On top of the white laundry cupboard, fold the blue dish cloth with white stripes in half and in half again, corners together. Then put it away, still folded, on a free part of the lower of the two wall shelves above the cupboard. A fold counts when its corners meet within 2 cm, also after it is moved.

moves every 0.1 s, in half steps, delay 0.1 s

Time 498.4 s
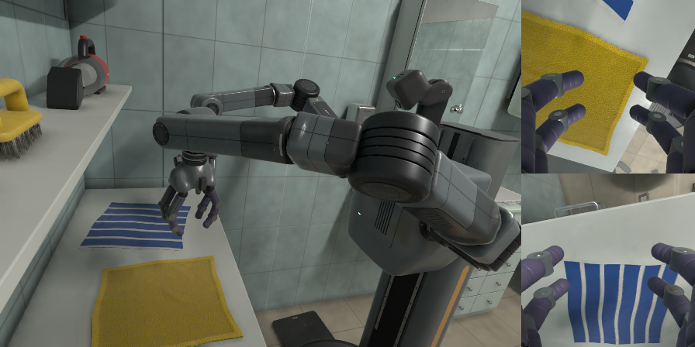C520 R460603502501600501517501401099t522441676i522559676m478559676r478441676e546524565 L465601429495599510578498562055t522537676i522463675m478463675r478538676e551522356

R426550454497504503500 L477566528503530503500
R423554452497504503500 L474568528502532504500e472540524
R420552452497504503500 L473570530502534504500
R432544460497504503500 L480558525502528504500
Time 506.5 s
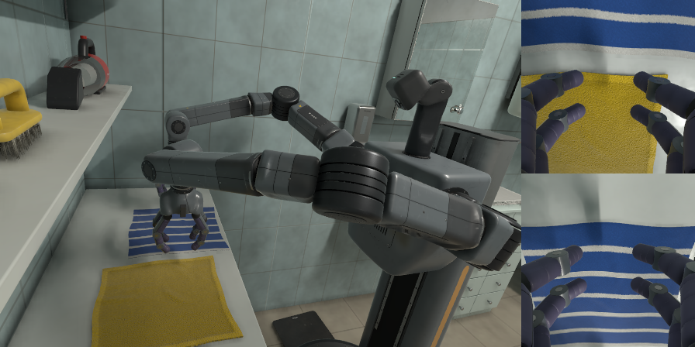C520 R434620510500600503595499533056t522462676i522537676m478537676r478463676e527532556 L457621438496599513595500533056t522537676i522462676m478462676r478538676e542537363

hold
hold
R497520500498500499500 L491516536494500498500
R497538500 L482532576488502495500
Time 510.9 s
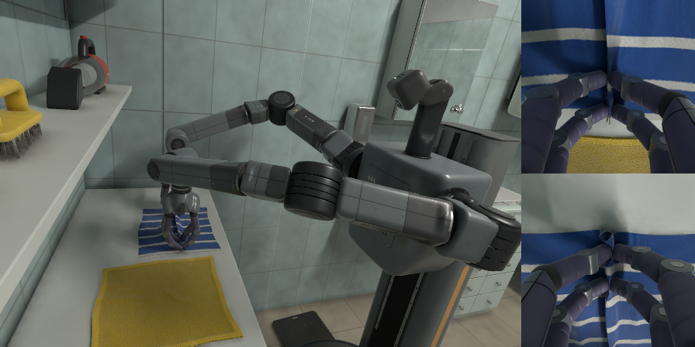C520 R434636510500600500595500532000t522495676i522513676m478510675r478491676e524537555 L452636460500600500595500531000t522508676i522490676m478493676r478512676e535555396

Lt500475486
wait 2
R496480502 L495480496
R490452500500500503500 L489452494500500503500
R473432488495496509500 L476430485500498510500
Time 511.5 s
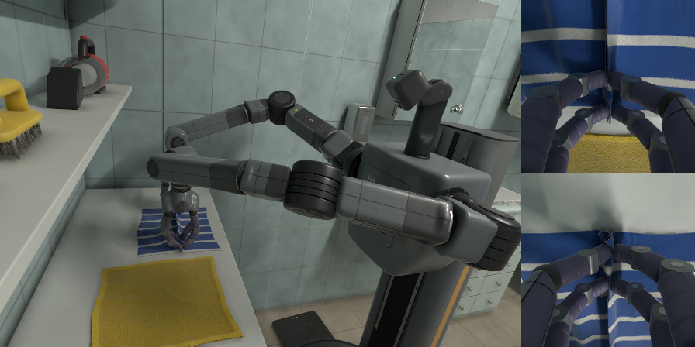C520 R434635511501600500595500532000t522495676i522513676m478510675r478492676e524536555 L451635460500600500595500531000t522508676i522490676m478493676r478512676e535554395

R457422477491494514500 L465424476499496514500
R445422470490494515500 L453424472499494517500
R437428469487494515500 L449428471499494520500
R435432469487492515500 L446430471498496522500
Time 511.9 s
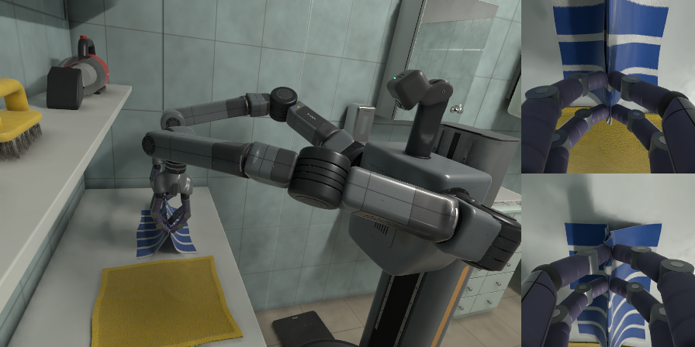C520 R423617505491599493593511535000t522495676i522513676m478510675r478491676e525533554 L442617454488599499593511535000t522508676i522490676m478493676r478512676e536547394

R436428471486492517500 L449430471496496520500
R437428469488494518500 L449428471498494522500
R443434471489494517500 L453432472499494520500
R464460481492496509500 L471460481498496512500
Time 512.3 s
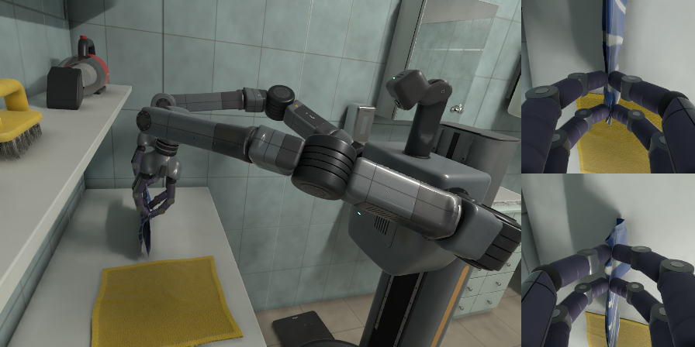C520 R409601498479596483589526538000t522495676i522513676m478509675r478491676e521531549 L430601448473596497589526538000t522508676i522490676m478493676r478512676e537541393

R487488494496498505500 L491488495
hold
hold
hold
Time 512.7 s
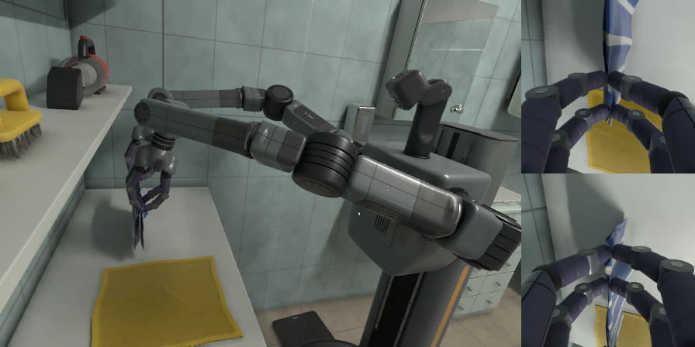C520 R405598496477595480587529539000t522495676i522513676m478509675r478491676e520531547 L427598447470595496588529539000t522508676i522490676m478493676r478512676e538539394

hold
R501500498 L500500497
R501500498 L500500497
L501500498
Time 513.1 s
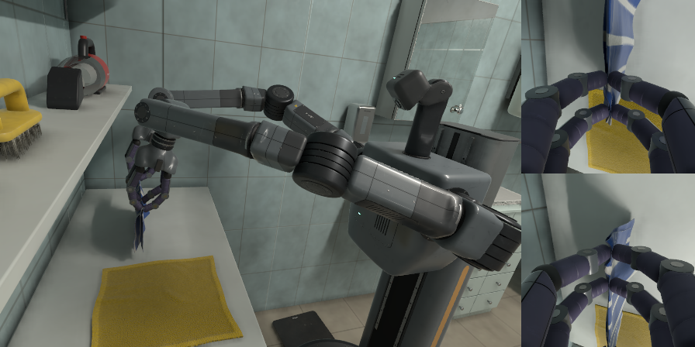C520 R406598496477595480587530539000t522495676i522513676m478509675r478491676e520531547 L427598446470595496587529539000t522508676i522490676m478493676r478512676e538539394

hold
hold
hold
hold
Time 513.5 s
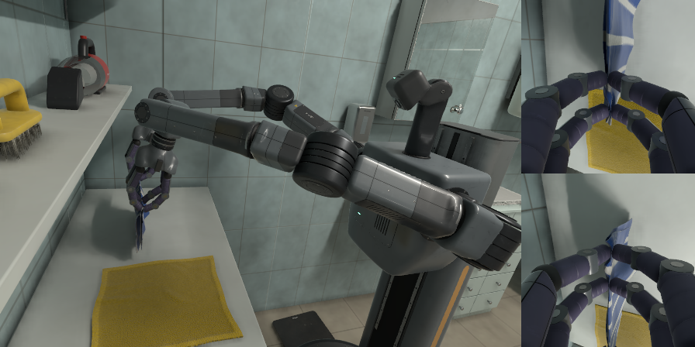C520 R406598496477595480587530539000t522495676i522513676m478509675r478491676e520531547 L427598446470595496587529539000t522508676i522490676m478493676r478512676e538539394

hold
hold
hold
hold
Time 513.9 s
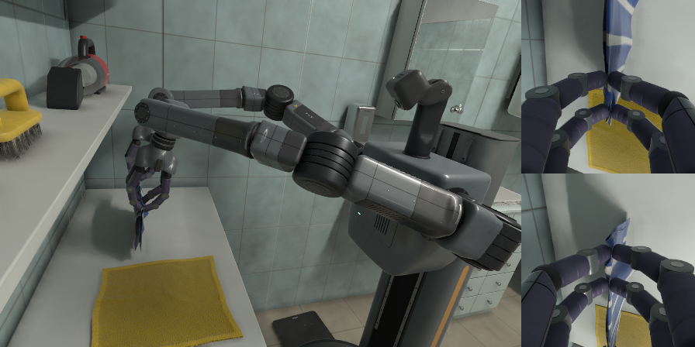C520 R406598496477595480587530539000t522495676i522513676m478509675r478491676e520531547 L427598446470595496587529539000t522508676i522490676m478493676r478512676e538539394

hold
hold
hold
hold
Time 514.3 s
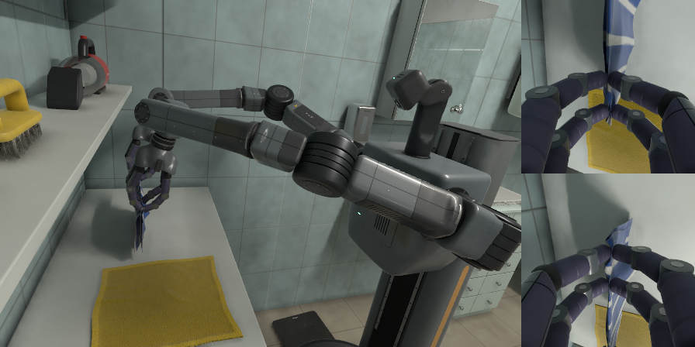C520 R406598496477595480587530539000t522495676i522513676m478509675r478491676e520531547 L427598446470595496587529539000t522508676i522490676m478493676r478512676e538539394

hold
R524514512500500503500e520512532 L524516509499500504500
R546530523498500506500 L546532520498500506500
R555536525496500507500 L558534524498500506500e515456466
